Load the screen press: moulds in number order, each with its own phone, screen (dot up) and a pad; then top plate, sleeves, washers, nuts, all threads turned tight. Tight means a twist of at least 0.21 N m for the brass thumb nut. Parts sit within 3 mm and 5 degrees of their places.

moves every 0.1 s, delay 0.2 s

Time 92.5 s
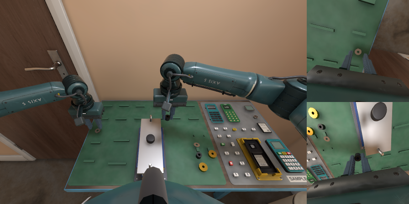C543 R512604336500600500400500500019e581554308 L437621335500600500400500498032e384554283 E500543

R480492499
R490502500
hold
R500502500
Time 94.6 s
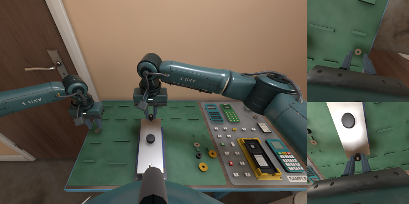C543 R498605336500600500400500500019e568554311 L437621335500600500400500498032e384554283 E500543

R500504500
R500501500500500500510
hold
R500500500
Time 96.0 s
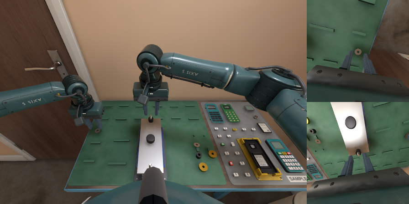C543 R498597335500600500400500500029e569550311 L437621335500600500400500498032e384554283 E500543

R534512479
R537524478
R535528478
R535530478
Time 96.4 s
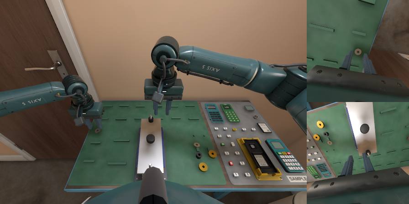C543 R509593329499600500400499500029e581549308 L437621335500600500400500498032e384554283 E500543

R535529479
R535529479
R535529479
R534528479
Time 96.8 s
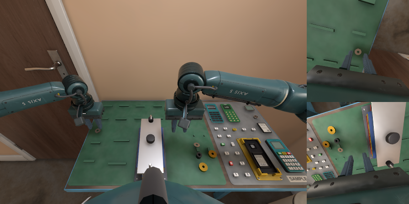C543 R525606319499600500400499500029e597556300 L437621335500600500400500498032e384554283 E500543

R531525481
R523519485
R514513491
R506506496
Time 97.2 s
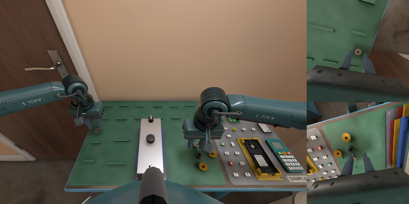C543 R540617310500600500400500500029e611560288 L437621335500600500400500498032e384554283 E500543

hold
R501500500
hold
hold
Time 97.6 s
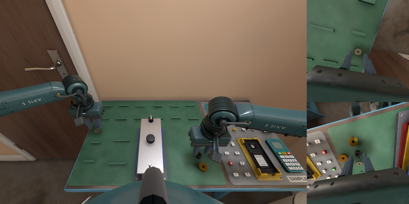C543 R543621307500600500400500500029e615560284 L437621335500600500400500498032e384554283 E500543

R500504501
R500508500
R500512500
R500514500
R500512500
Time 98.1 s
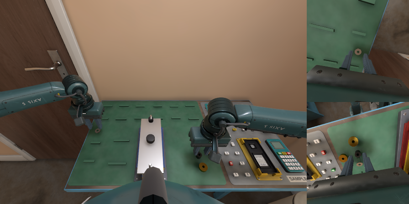C543 R544623307500600500400500500029e615561284 L437621335500600500400500498032e384554283 E500543

R500508500
hold
hold
R500500500500500500484
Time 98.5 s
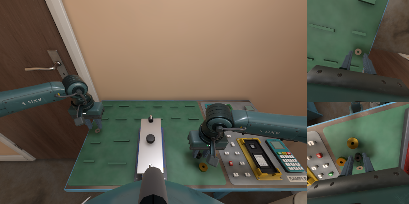C543 R544628307500600500400500500029e614563284 L437621335500600500400500498032e384554283 E500543

hold
hold
hold
hold
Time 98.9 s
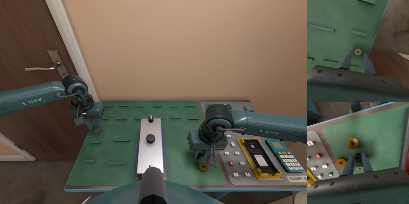C543 R544628308500600500400500500019e614563284 L437621335500600500400500498032e384554283 E500543

R500500500500500500494
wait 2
R498493499
R494484497
R481478492
R468475487
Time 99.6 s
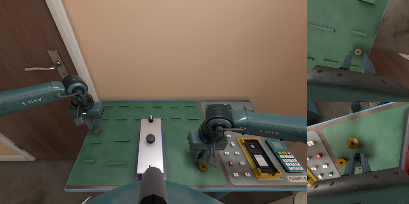C543 R543627307500600500400500500018e614563284 L437621335500600500400500498032e384554283 E500543

R461474484
R458473483
R457474483500500500500
R458474483
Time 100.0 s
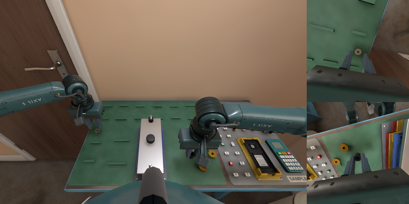C543 R531616302500600500400500500018e606562292 L437621335500600500400500498032e384554283 E500543

R457473482500500500500e452484527
R458474483e451476524
R462477485e456479518
R468481486500500500500e460481512
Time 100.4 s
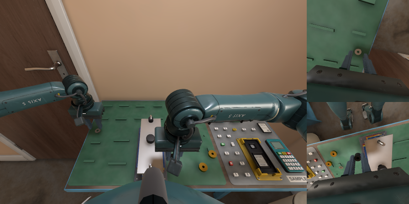C543 R512605295500600500400500500018e586559305 L437621335500600500400500498032e384554283 E500543

R480492491e477483507
R490502496e490490503
R496504499e498498501
hold
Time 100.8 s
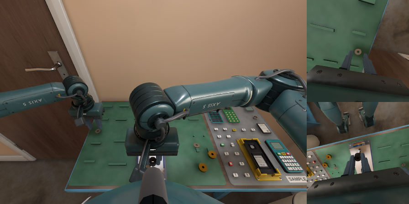C543 R499597289500600500400500500018e570550311 L437621335500600500400500498032e384555284 E500543

hold
hold
R499501501
R499502501
R499507501
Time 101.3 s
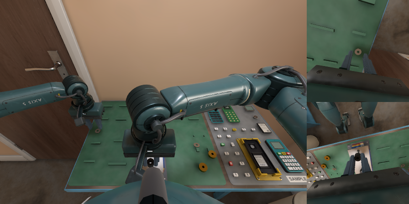C543 R497598289500600500400500501018e569549311 L437621335500600500400500498032e384554283 E500543

R500512500
R500513500
R500511500
R500508500
